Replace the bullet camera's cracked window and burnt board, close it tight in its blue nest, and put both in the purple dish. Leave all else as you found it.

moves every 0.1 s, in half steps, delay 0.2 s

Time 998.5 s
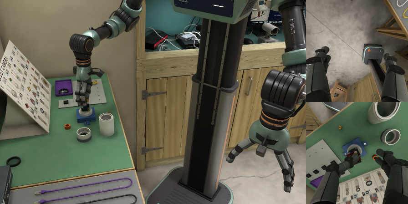C532 R434665525500600500459500409041t500496643i512554647m488554647e471602595 L570634387500600500418500558126t500575645i512426647m488426647e613601448

R497512508500620500500t500497502
R497510508500620500500t500498504
R497510508500622500500t500499504
R499510508500620500500t500500504
R499510508500616500500t500499504
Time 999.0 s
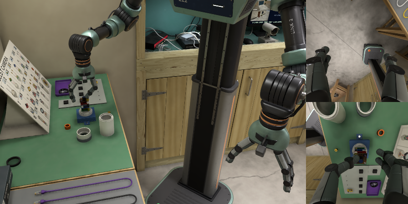C532 R433666526500600500400500490039t500498642i512554647m488554647e471601596 L570634387500600500418500558126t500575645i512426647m488426647e613601448

R497500508500576500500t500496504
R497490508500540500500t500493503
R506484515500546500500t500491501
R522480520500576500500t500495498
R534486518500600500500t500502497
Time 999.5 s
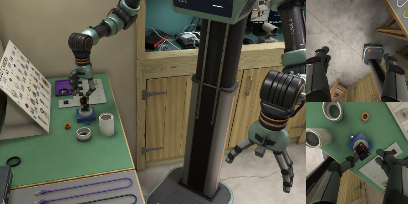C532 R433664527500600500415500553043t500494646i512554647m488554647e469599599 L569634387500600500418500558126t500575645i512426647m488426647e613601448

R541494508500606500500t500505497
R533498495500608500500t500505498
R518498484500606500500
R506500483500574500500
R501500492500532500500
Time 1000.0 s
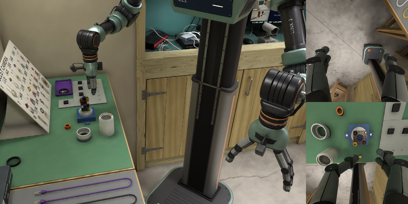C532 R441662528500600500491500600040t500497642i512554647m488554647e473600601 L570633388500600500418500558126t500575645i512426647m488426647e613601448

hold
hold
R502498504500500500500
R502498502
hold
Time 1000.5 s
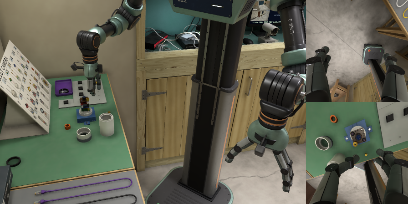C532 R441662527500600500506500600039t500497642i512554647m488554647e474601600 L569633388500600500418500558126t500575645i512426647m488426647e613601449

hold
R488504499500516500500
R476508499500530500500
R470510503500526500500
R471508505
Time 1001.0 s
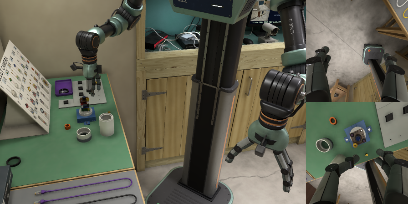C532 R439663527500600500516500599039t500497642i512554647m488554647e473601598 L569634387500600500418500558126t500575645i512426647m488426647e613601448

R479506506
R489504505
R498510504
R502516502
hold
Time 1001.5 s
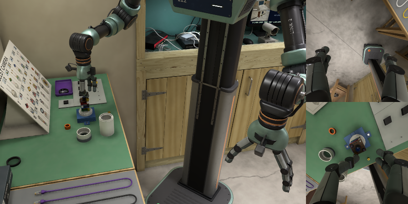C532 R434666527500600500521500598039t500497642i512554647m488554647e470600598 L569634388500600500418500558126t500575645i512426647m488426647e613601449

R504510504500494500500t500498502
R499508506500456500500t500496504
R499508508502414500500t500494506
R499508506502390500500t500491507
R497510506502384498500t500489507
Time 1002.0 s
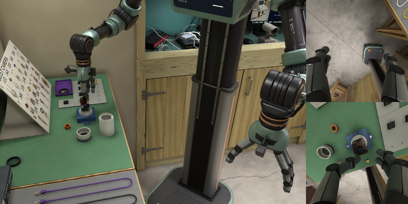C532 R434666527499600500491500600037t500500641i512554647m488554647e471601597 L570634387500600500418500558126t500575645i512426647m488426647e613601449

R497510506502382498500t500486507
R497512506500382498500t500484506
R498512504500382500500t500483505
R498514502500382500500t500483504
R502514500500382500500t500485504
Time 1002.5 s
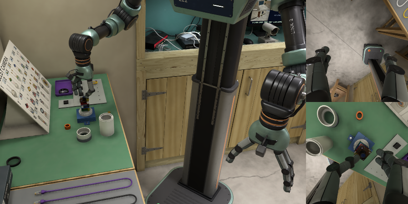C532 R433665527500600500410500544040t500497643i512554647m488554647e470600597 L570634387500600500418500558126t500575645i512426647m488426647e613601448

R504512500502382498500t500489504
R504512502502384498500t500493504
R504512504500384500500t500499504
R506512505500382500500t500504503
R504512504500380500500t500508501
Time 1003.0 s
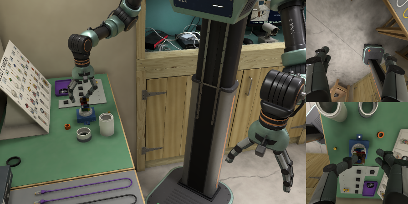C532 R433666526500600500416500446042t500495642i512554647m488554647e471601596 L569634387500600500418500558126t500575645i512426647m488426647e613601448

R502512502500382500500t500507502
R498512502500384500500t500503502
R498512500500382500500t500496503
R500514500500382500500t500488503
R502514500500380500500t500481502
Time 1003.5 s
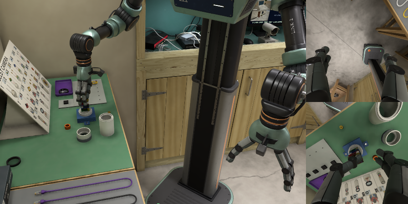C532 R434665526500600500503500400032t500505642i512554647m488554647e471601596 L570633388500600500418500558126t500575645i512426647m488426647e613601448

R504512502500380500500t500483501
R502510504502384500500t500481502
R499508508502382500500t500482504
R499506508500384500500t500487507
R499506510500382500500t500492506
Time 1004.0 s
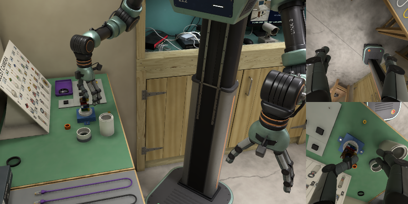C532 R435666526500600500588500452045t500492639i512554647m488554647e472602596 L570634387500600500418500558126t500575645i512426647m488426647e613601448

R497506508500382500500
R495508508500382500500t500493505
R495508506500382500500
R497506506500392500500
R499496506502428500500
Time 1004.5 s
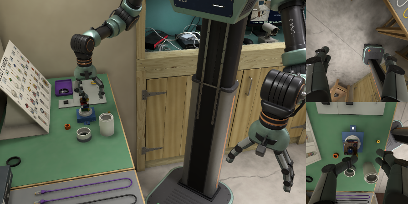C532 R435666527500600500586500551043t500494640i512554647m488554647e471601597 L570634387500600500418500558126t500575645i512426647m488426647e613601448

R500486504
R507480495500494500500t500492504
R518480486
R528488479
R530494479
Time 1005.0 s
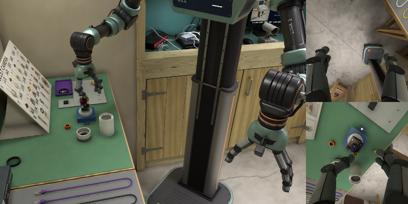C532 R435663526500600500566500575052t500485645i512554647m488554647e471600598 L569634387500600500418500558126t500575645i512426647m488426647e613601448

R522496486
hold
hold
hold
hold
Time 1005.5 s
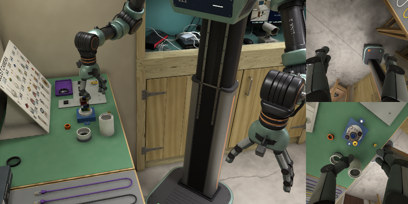C532 R440662522500600500566500575052t500484646i512554647m488554647e476604594 L569634387500600500418500558126t500575645i512426647m488426647e613601449

hold
hold
Rt500508499
Rt500512497
Rt500512497
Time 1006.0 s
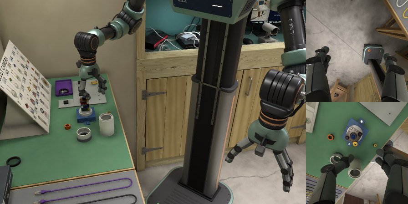C532 R440662522500600500566500575051t500486646i512554647m488554647e475604594 L569634387500600500418500558126t500575645i512426647m488426647e613601448

Rt500507497
hold
Rt500502499
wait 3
R487504505500544500500
R475508509500588500500
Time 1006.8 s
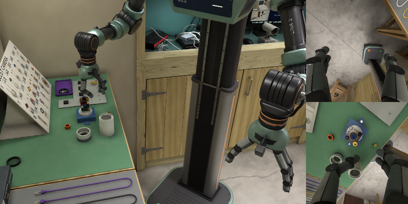C532 R440662522500600500566500575039t500498642i512554647m488554647e475604594 L569634387500600500418500558126t500575645i512426647m488426647e613601448

R474508517500608500500
R480508522500612500500
R490506519500614500500
R497504512500612500500
R502502504500612500500
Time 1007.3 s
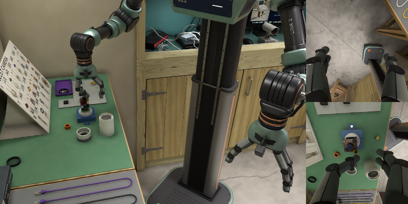C532 R435664526500600500600500506039t500498642i512554647m488554647e471601596 L569634387500600500418500558126t500575645i512426647m488426647e613601448

R500500500500612500500
R500498498500612502500
R498498500500612502500
R498498500500610500500
R498498502500612500500
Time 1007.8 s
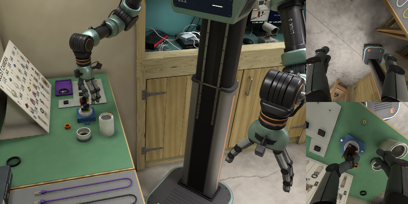C532 R434665526500600500559500420039t500498642i512554647m488554647e471601596 L569634387500600500418500558126t500575645i512426647m488426647e613601449

R498498502500614500500
R500498502500610500500
R500498502498612500500
R500498504500610500500
R498498504500612500500
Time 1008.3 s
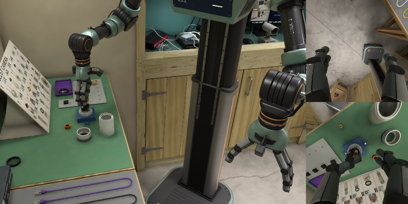C532 R434665526500600500465501406039t500498642i512554647m488554647e470601596 L569634388500600500418500558126t500575645i512426647m488426647e613601449

R498500504500604502500
R500508504500568502500
R504514502
R502512500
R500510500500492500500t500497502
